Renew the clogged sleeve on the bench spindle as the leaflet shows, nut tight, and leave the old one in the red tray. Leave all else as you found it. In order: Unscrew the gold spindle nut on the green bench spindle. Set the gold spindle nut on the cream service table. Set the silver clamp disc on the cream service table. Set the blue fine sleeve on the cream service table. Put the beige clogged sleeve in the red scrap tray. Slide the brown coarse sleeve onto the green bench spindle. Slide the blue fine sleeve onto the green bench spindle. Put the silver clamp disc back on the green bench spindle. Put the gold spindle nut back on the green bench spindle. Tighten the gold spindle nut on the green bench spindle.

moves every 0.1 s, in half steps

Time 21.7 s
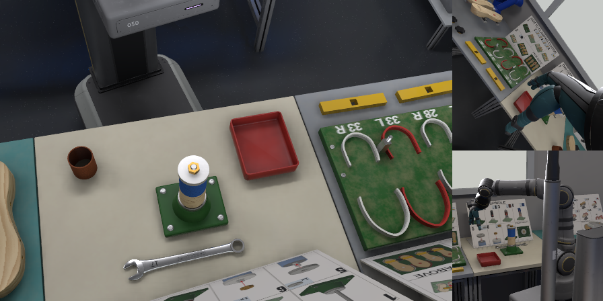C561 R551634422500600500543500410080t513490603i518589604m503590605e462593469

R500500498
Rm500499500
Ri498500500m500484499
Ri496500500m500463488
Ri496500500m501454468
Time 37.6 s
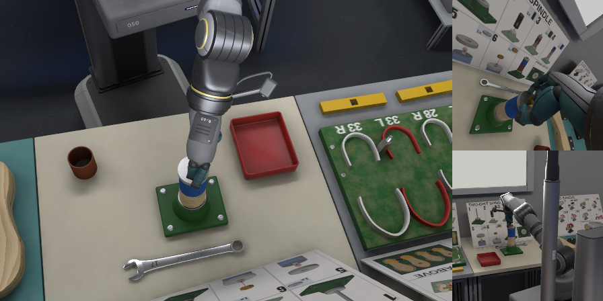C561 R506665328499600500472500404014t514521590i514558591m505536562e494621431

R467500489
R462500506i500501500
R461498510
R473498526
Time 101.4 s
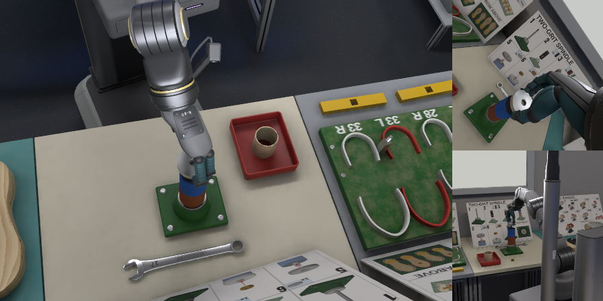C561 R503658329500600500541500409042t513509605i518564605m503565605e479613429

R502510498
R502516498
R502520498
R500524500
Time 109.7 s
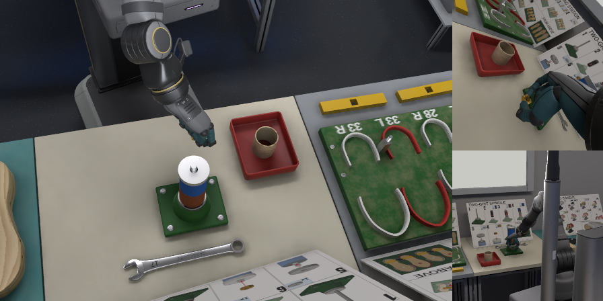C561 R503688357500600500571500429006t515525590i515551591m505537554e471603440

R499380457500524500500
R499382457500524500500
R499384457500524500500
R498398451500522500500
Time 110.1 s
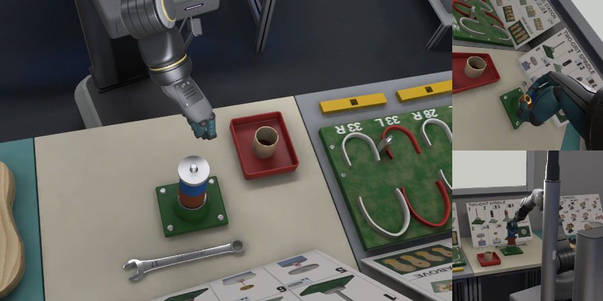C561 R503667349500600500560500420006t515525590i515551591m505538553e473601444

R498424443500522500500
R497456429500520500500
R496488417500520500500
R497508419500518500500
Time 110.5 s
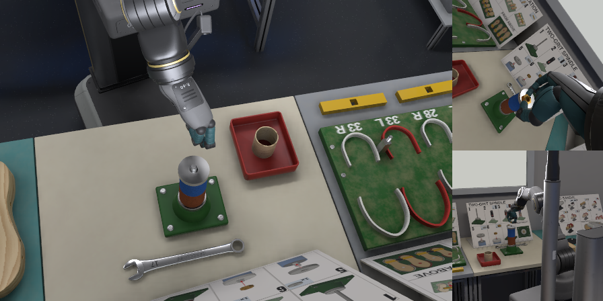C561 R503657338500600500549500413006t515525590i515551591m505538553e476607436

R498520435498514500500
R497524460
R498526480
R501522494
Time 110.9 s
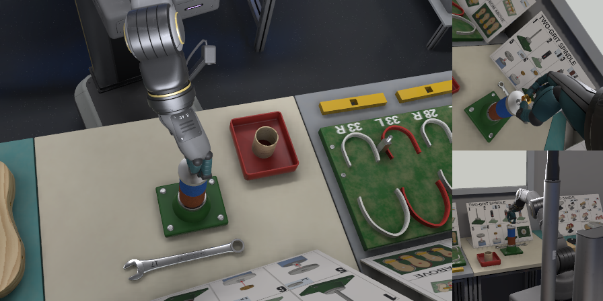C561 R502661329500600500544500410006t515525590i515551591m505538553e478614429

R500514498
hold
hold
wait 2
R500502502
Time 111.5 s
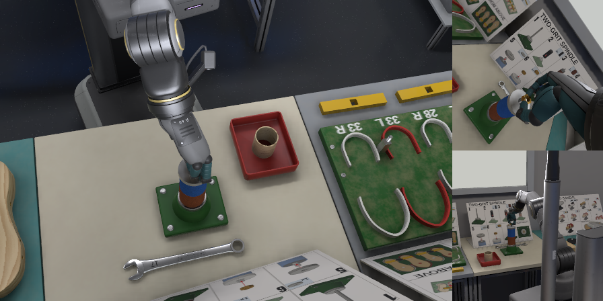C561 R502662329500600500544500410006t515525590i515551591m505538553e478614429

R500504502
R500506502
R500506500
R500508500
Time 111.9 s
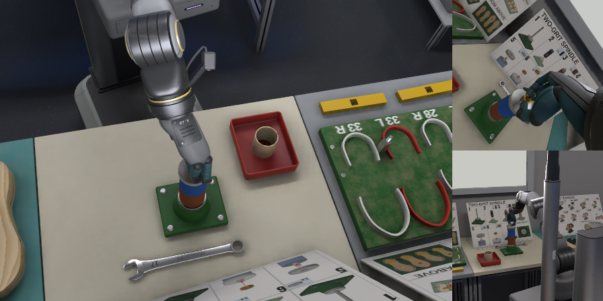C561 R502663329500600500544500410006t515525590i515551591m505538553e478614429

R500508500
R500506500
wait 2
Rt500502499i500497498
Rt500501500i500499500
Rt500499500i500501500
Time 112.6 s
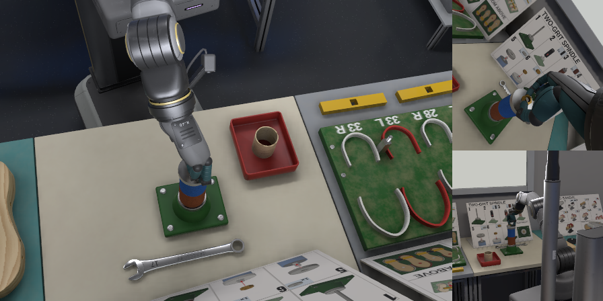C561 R502664329500600500544500410006t515525590i515551591m505538553e478614429

Rt500498500i500502500
Rt500497500i500502500
Rt500497500i500503500
Rt500497500i500504500
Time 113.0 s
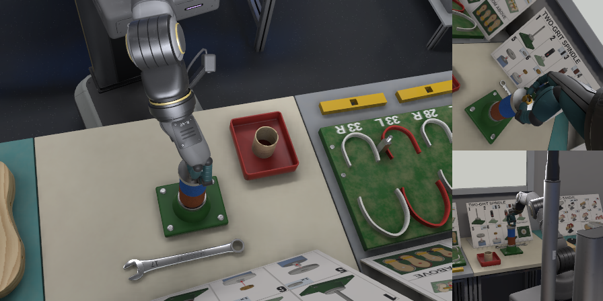C561 R503665329500600500544500410012t515522590i515555591m505538553e478614429

Ri499504500m500499504
Rt499499500m500499506
Rm500499506
R505500503m500500505
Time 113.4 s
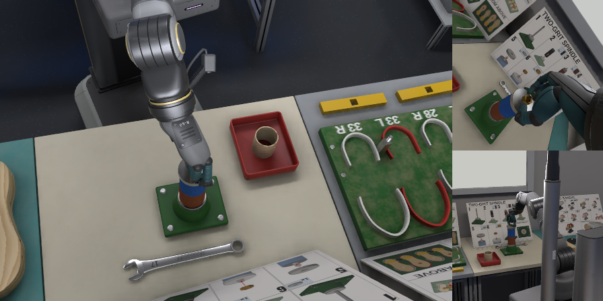C561 R502664329500600500544500410014t514521590i514558591m505536559e478614429

R516500509
R518500519m500500502
R507500525m500500501
R488498519
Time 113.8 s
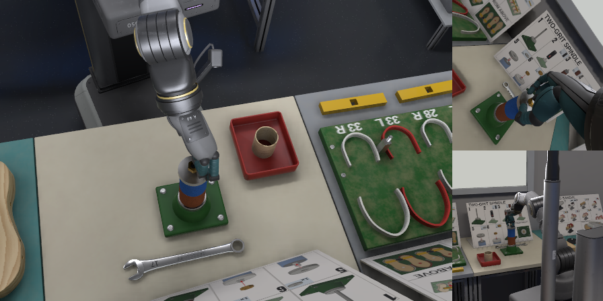C561 R505665332500600500544500410014t514521590i514558591m505536562e479612431

R476500503
R467500489
R464500483
R468500474
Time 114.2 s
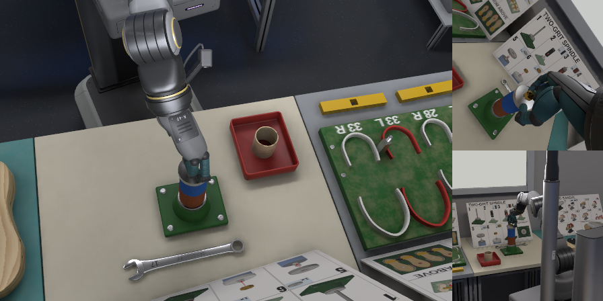C561 R500665331500600500544500410016t514521590i514562592m505536562e477611431

R487500460502502500500
R515500464i500497499
R529502483i500499500
R534500505
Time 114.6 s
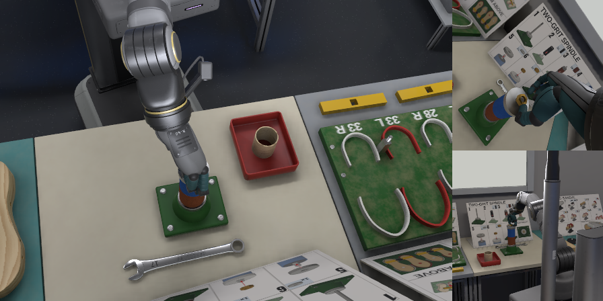C561 R501665326500600501543501410014t513520590i514558591m505536562e477617426

R536498515
R532498524t503501500
R512498536e510464539
R485500536t502502500
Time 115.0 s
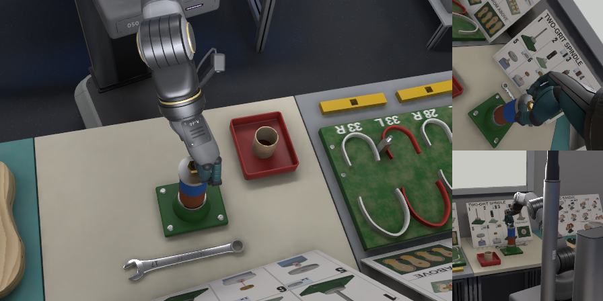C561 R505665331500600500543500410014t514521590i514558592m505536562e479614429

R467498517
R464500495t499500500
R464502485t499499500
R468500476
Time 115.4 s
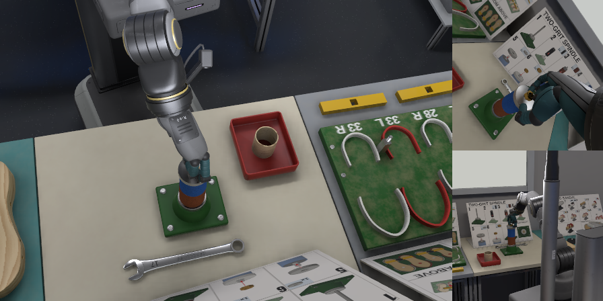C561 R500665331500600500544500410015t514521591i514561592m505536562e478611431

R486500462
R512500463i500497499
R529502482
R534500505
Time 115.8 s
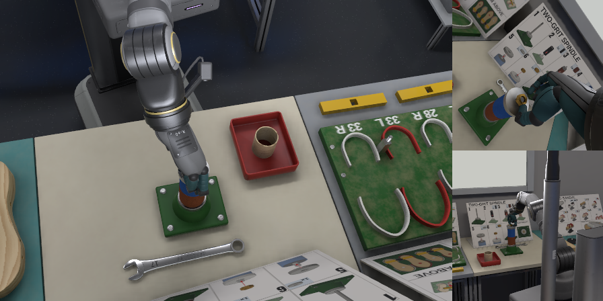C561 R502665326500600501543501410015t513519591i514558591m505536562e478617426

R536498515
R530498524
R510498537t504503499
R483500536
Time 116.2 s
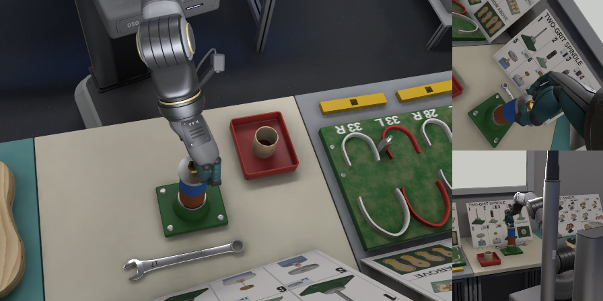C561 R505665331500600500543500410014t514520591i514558591m505536562e480614429

R469498519t501501499
R466500495t499500500
R464500485
R468500474i500499500
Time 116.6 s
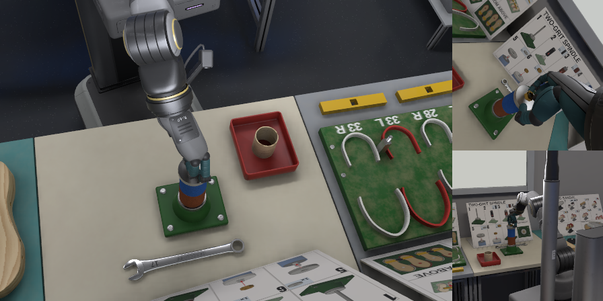C561 R500665331500600500544500410015t514521590i514561592m505536562e478611431

R485500460
R515500464
R529502483
R534500505
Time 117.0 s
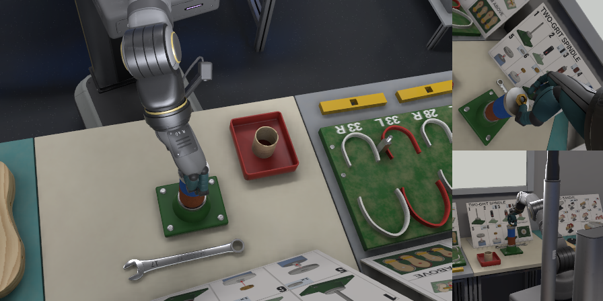C561 R501665326500600501543501410014t513520591i514558592m505536562e478617426

R536498515
R531498522t503500500
R512500538
R485500536t503502499
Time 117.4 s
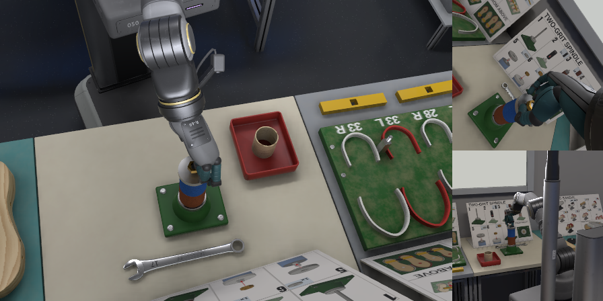C561 R505665331500600500543500410015t514520591i514558592m505536562e480614429

R469500519t500501500
R464500495
R462502486t499500500
R463500488
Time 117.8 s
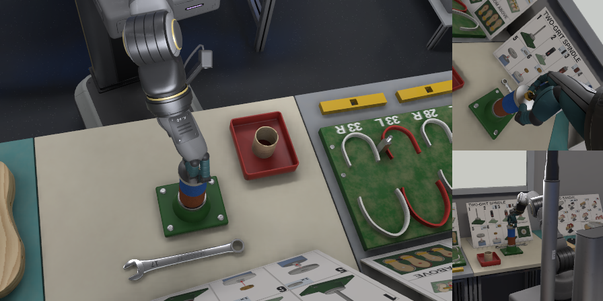C561 R500665331500600500544500410016t514521591i514562592m505536562e478611431

hold
R489498498i500496499
Ri500497499
hold
hold
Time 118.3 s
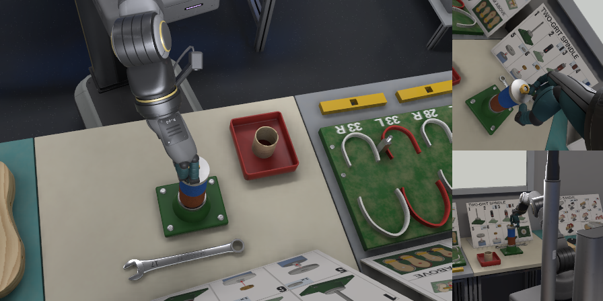C561 R498665330500600500543500410014t514520591i514558591m505536562e476612430

R510500479
R521500463
R530502469
R531500493i500501500
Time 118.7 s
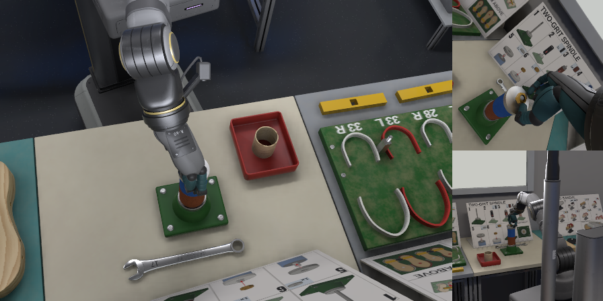C561 R501665326500600501543501410014t514520591i514557591m505536562e477617426

R535498511
R537498519
R523500530t503501499
R498500539t503502498
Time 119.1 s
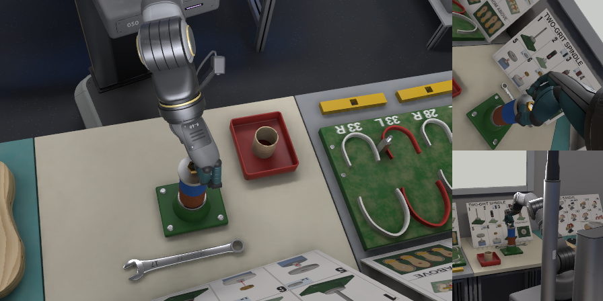C561 R506665330500600500543500410014t514520591i514558591m505536562e480615428

R473500528t501501499
R467498507
R465500489
R463502481
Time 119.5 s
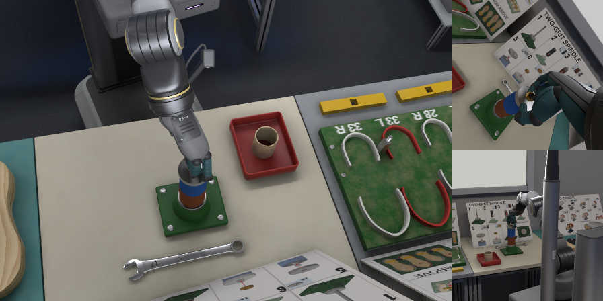C561 R502665331500600500544500410015t515521590i514561592m505536562e478611431

R477500468
R499500459500500500500i500496500
R524500470i500498500
R531500493
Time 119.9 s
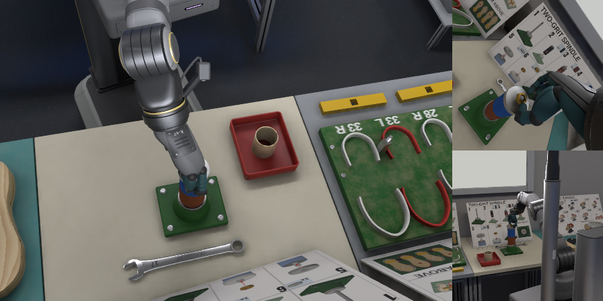C561 R501665326500600501544501410014t514520590i514558592m505536562e477617426

R535498511
R537498519t501501500
R523500532t503501500e515476530
R500500539e505462542
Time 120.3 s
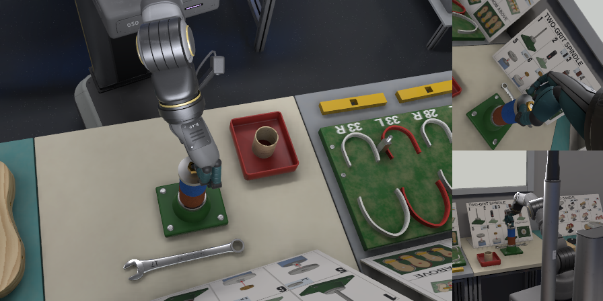C561 R506665330500600500544500410014t514520591i514558592m505536562e480615428

R473500528
R464498506
R465500489
R463502481
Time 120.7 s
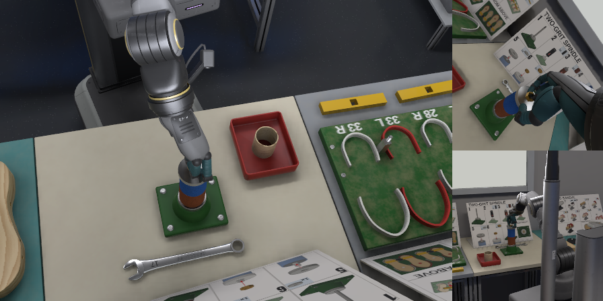C561 R501665331500600500544500410015t514520591i514561592m505536562e478611431

R477500468
R499500459
R525500472
R531502493
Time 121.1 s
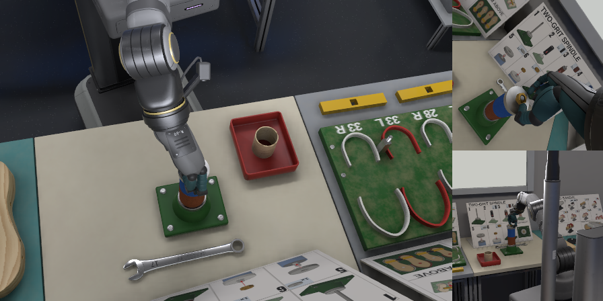C561 R501665326500600500544500410014t514520591i514558592m505536562e478617426

R533500511
R536498517
R523500530
R498500539
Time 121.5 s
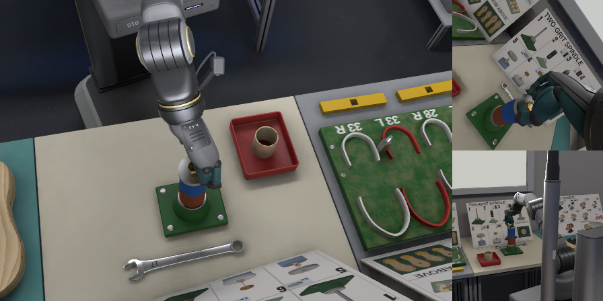C561 R506666330500600500544500410014t514520591i514558592m505536562e480615428

R474500530
R467500507i500501500
R465500489
R463500481
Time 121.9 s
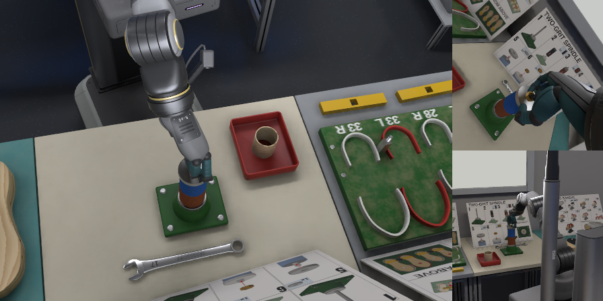C561 R501665331500600500544500410015t514521591i514561592m505536562e478611431

R477500468
R499500459i500496500
R524500470
R531500493i500499500
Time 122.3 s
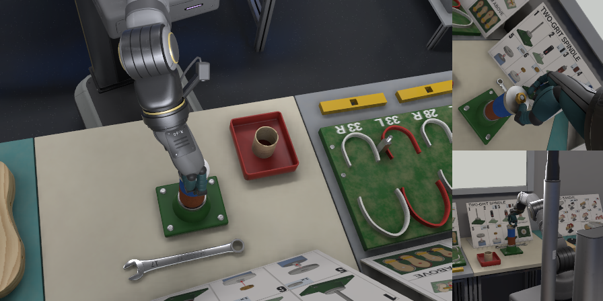C561 R501665326500600500544500410014t514520591i514558592m505536562e478617426

R535500511
R537500519t501501500
R523500532
R498500539t503503499
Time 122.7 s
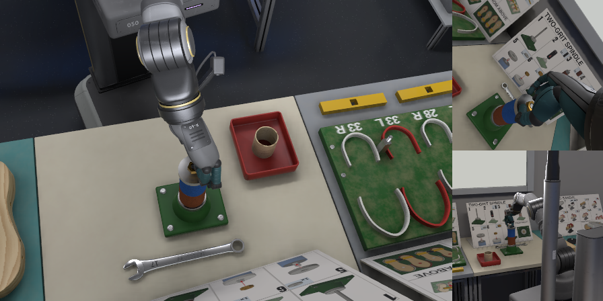C561 R506666330500600500544500410014t514520591i514558592m505536562e480615428

R473500528t501502499
R464500506t500501500
R465500487t499500500
R462500486
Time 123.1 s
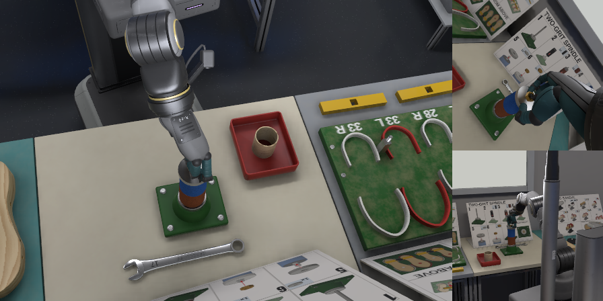C561 R501665331500600500544500410014t514521591i515560592m505536562e478611431

R467500491t500499500
hold
Ri500497499
hold
R498500500i500498499
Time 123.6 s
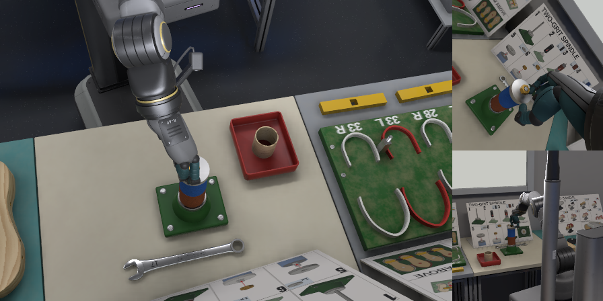C561 R498665330500600500543500410015t514520591i514559591m505536562e476612430

R499500496
R508500478i500498500
R520500461
R529500471
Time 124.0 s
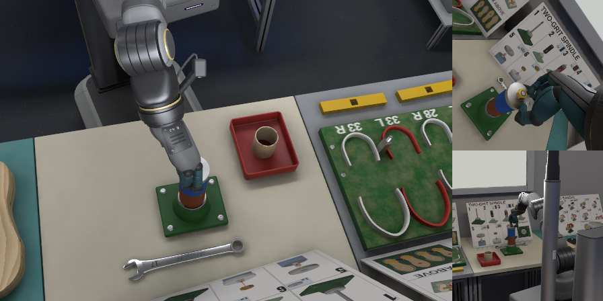C561 R500666326500600500543500410013t514520591i514557591m505536562e477615427

R532500495i500501500
R534498513
R537498519
R523500530
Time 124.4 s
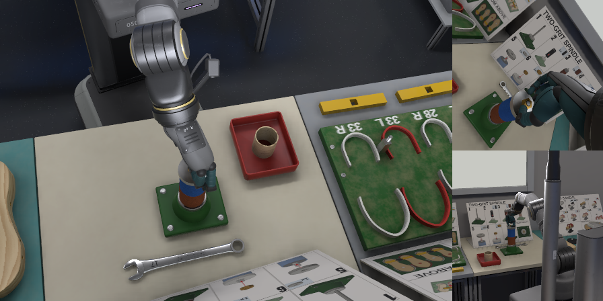C561 R505665328500600500544500410015t513519591i514558591m505536562e479616427

R500500539t503502499
R473500528t501501499
R467500507e494490510
R463500488
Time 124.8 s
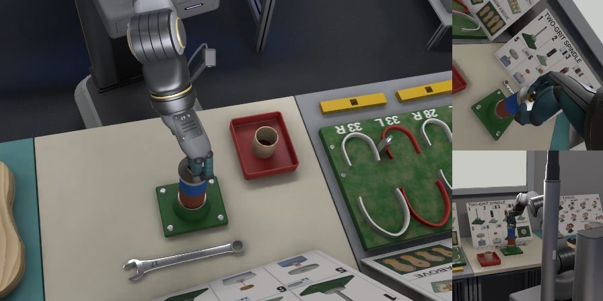C561 R503666332500600500544500410014t515521590i515559591m505536562e478611432

R463500481500500502500
R474500467
R499500459
R525500472i500498500
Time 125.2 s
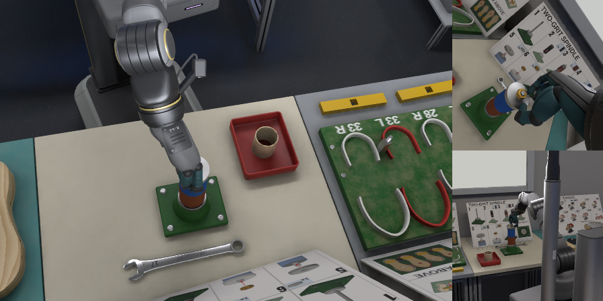C561 R500665326500600500544500410014t515521590i514558591m505536562e478615427

R534500495
R535500511i500500501
R536498517t501500500i500501500
R523500530
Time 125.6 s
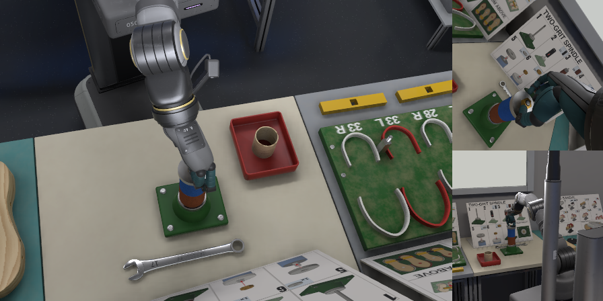C561 R505665328500600500544500410016t513519591i514559592m505536562e480616427

R501500541
R476498530t501501500
R467500507
R465500487
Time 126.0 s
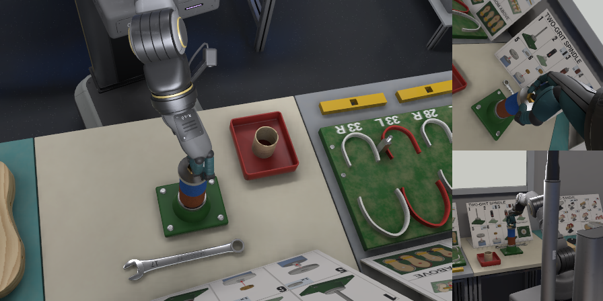C561 R502665332500600500544500410015t514521590i514560592m505536562e479611432

R461500482i500498500
R477500468
R499500459i499496500
R524502470
